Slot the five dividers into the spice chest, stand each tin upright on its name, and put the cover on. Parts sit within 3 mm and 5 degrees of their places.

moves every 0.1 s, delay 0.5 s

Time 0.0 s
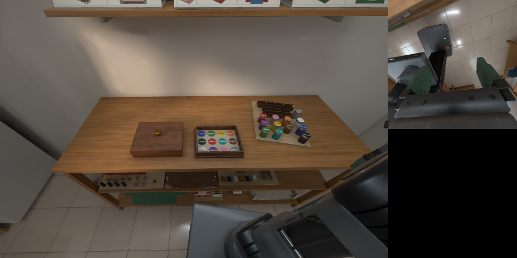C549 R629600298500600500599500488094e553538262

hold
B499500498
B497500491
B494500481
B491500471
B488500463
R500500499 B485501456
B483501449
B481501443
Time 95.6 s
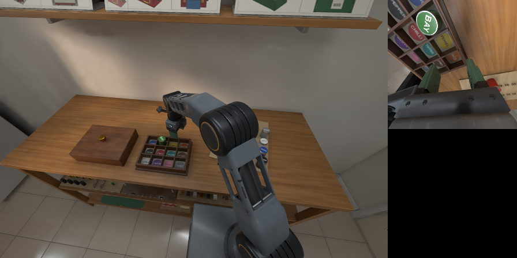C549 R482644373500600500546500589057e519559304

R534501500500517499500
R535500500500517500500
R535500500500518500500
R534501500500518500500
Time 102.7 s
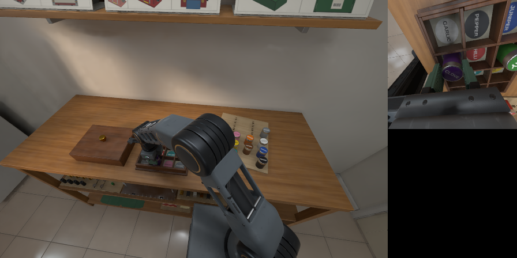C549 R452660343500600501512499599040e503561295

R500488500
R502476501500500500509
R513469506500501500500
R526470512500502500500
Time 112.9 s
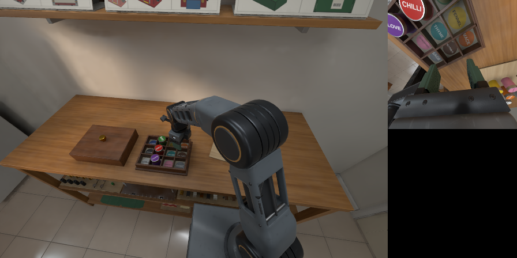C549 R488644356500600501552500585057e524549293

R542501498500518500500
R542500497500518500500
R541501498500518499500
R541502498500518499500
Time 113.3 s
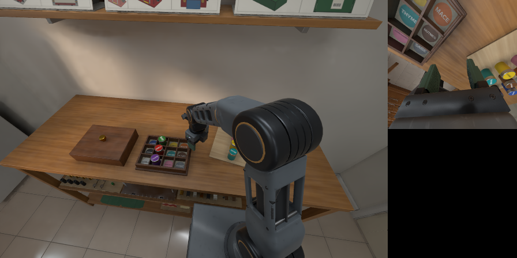C549 R507644355500600500574500567057e532546289

R542503498500517500500
R543507498500514500500
R543513498500511499500
R531518499
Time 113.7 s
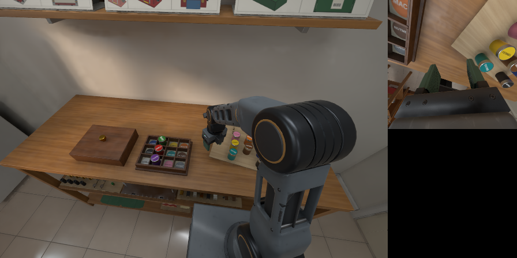C549 R525645354500600500590500544057e539544287

R516519499
R506512499500500500500
hold
hold
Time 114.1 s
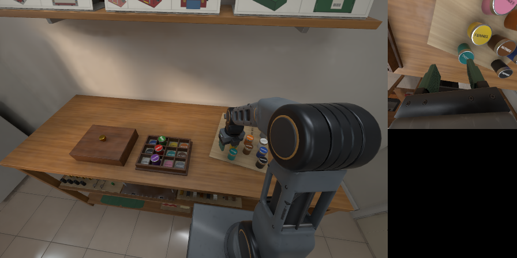C549 R546649353500600501597500522057e544543287

hold
hold
hold
R500508502
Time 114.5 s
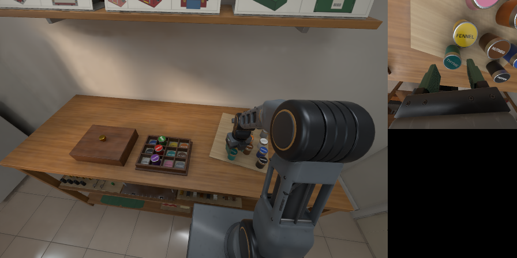C549 R549653353500600500598500522057e546545290

R500515503499500499500
R500515502
R499512500500500500460
R500510499500500500460
R500508500500500500460
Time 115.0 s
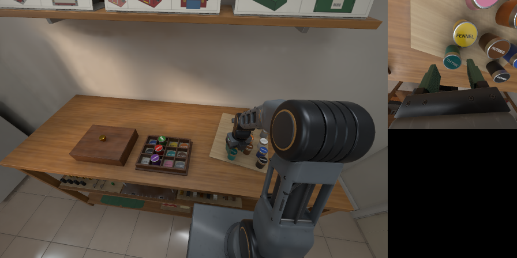C549 R549655353500600501597500522057e546545292

R500505501
R500502500500500500460
R500500500500500500460
R500499500500500500490
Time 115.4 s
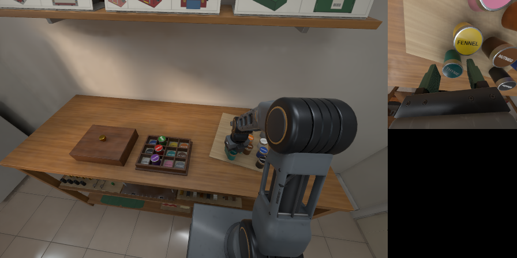C549 R549661354501600500597500522057e546548296

R500499500500500500490
R500500500500500500490
hold
hold
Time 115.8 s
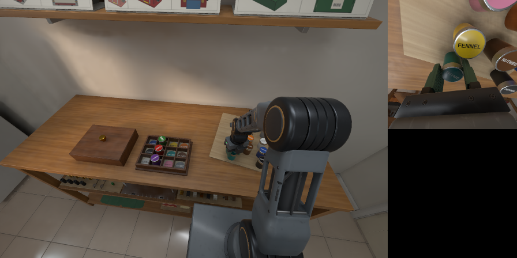C549 R549662354500600500597500522040e546548297

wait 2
R499488500
R496475499
R486466499500499500500
R476464501500496500500
R471471501500490500500
R468479501500485500500
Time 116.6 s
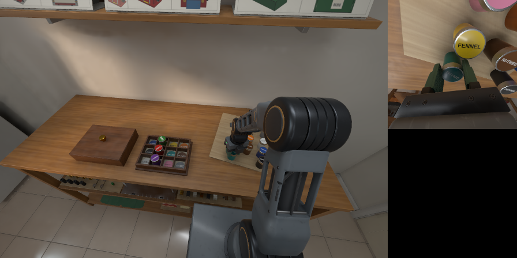C549 R549661354500600499597500522040e546547295

R467486501500483501500
R467489501500482501500
R467491501500482500500
R466493501500482500500
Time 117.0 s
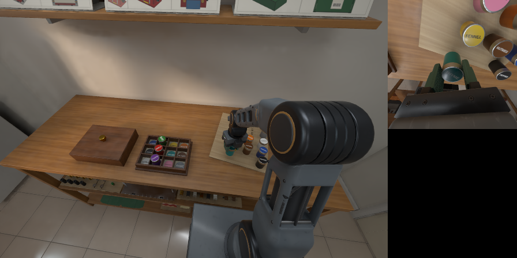C549 R541647354501600500596499527040e543543286

R465495501500482500500
R465497501500482501500
R465497501500482501500
R466498501500482500500
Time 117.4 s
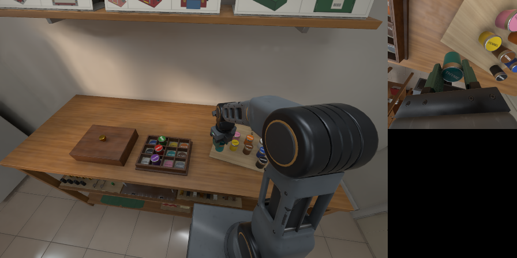C549 R526640354501600500586499551040e539543284

R466498501500482500500
R465498501500482500500
R465498501500482500500
R465498501500482500500
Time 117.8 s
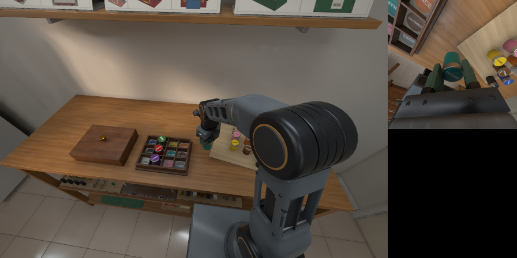C549 R511638355500600500568499573040e534544286

R466499501500483501500
R465500501500483501500
R462504501500485500500
R461509501500489500500
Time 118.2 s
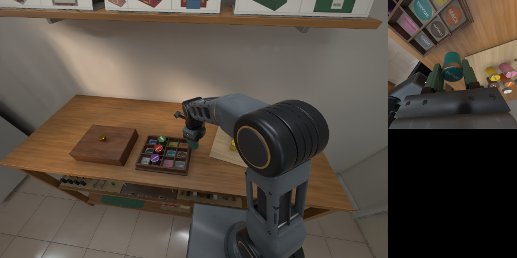C549 R495638355501600500545499589040e528546288

R471515501500494500500
R484517501500498501500
R494511501
hold
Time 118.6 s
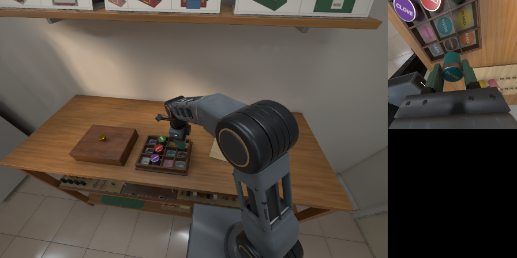C549 R479638355501600501520499598040e520550292

hold
hold
hold
R500509500
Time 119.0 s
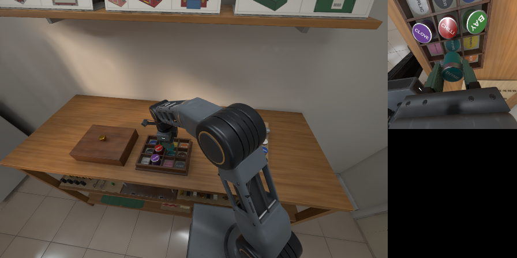C549 R468644355500600500512500599040e515554295

R500518501500500499500
R500524502
R499525501
R500523500
R500517500
